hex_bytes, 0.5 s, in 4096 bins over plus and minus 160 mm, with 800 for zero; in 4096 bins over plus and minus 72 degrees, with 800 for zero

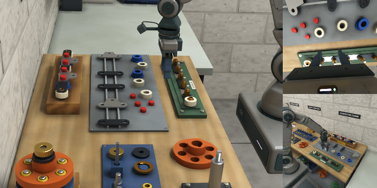R 110 620 1427, 0 100 0, -8 0 100, 54. Base. Camera 698, 2 44 90, 100 -5 0

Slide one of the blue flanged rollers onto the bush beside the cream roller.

B3DD4B960800800800819800800800
